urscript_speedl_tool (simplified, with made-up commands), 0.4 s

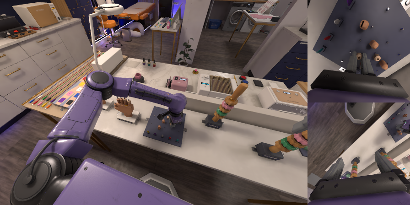R 373 224 75, 0 100 0, -65 0 76, 94. L 114 591 326, 0 100 0, -22 0 98, 17. Base. Camera 619, 0 76 65, 100 0 0

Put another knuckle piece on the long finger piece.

right: speedl(in_tool([0.000, 0.000, 0.000, 0.00, 0.00, 0.00]), a=5)
right: rq_move(0)
left: speedl(in_tool([0.089, 0.047, -0.143, 0.02, 0.00, 0.11]), a=5)
left: rq_move(226)
set_base([0.000, 0.000, 0.000])
